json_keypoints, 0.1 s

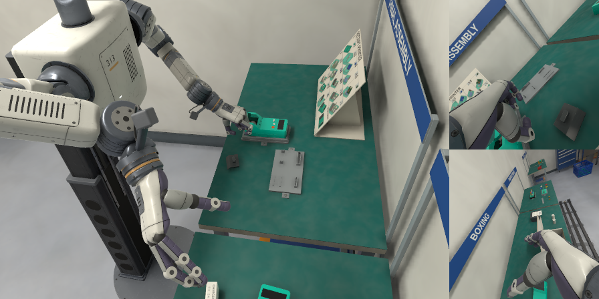R 490 -462 503, 83 4 -56, -11 -97 -23, 96, tips 15 -12 123, 21 106 124, 4 106 125, -13 107 122, -28 104 102. L 375 240 99, 28 2 -96, -94 21 -27, 24, tips 16 -20 106, 17 -74 108, 6 -43 74, -10 -40 66, -21 -39 60. Camera 618 -739 961, -23 70 -68, 97 22 -9
{"right": {"points": [391.1, -466.0, 570.1, 496.8, -405.4, 516.1, 484.0, -517.6, 489.6], "thumb": [14.9, -12.0, 123.1], "index": [21.1, 105.7, 124.2], "middle": [3.9, 106.3, 125.3], "ring": [-12.5, 106.7, 121.6], "little": [-28.1, 104.4, 102.2]}, "left": {"points": [341.4, 238.4, 214.5, 354.8, 245.0, 93.4, 396.2, 235.7, 105.5], "thumb": [16.2, -19.8, 106.0], "index": [16.5, -74.4, 107.7], "middle": [6.3, -43.4, 74.3], "ring": [-9.9, -40.2, 66.0], "little": [-21.4, -39.2, 59.9]}}

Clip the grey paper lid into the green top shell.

{"right": {"points": [391.3, -466.0, 569.9, 497.0, -405.4, 515.9, 484.1, -517.6, 489.4]}, "left": {"points": [336.7, 228.6, 211.1, 350.4, 237.3, 90.1, 389.7, 221.1, 101.4], "thumb": [16.1, -19.6, 106.0], "index": [16.6, -74.6, 107.4], "middle": [6.3, -43.5, 74.2], "ring": [-9.9, -40.2, 66.1], "little": [-21.5, -39.4, 59.3]}}
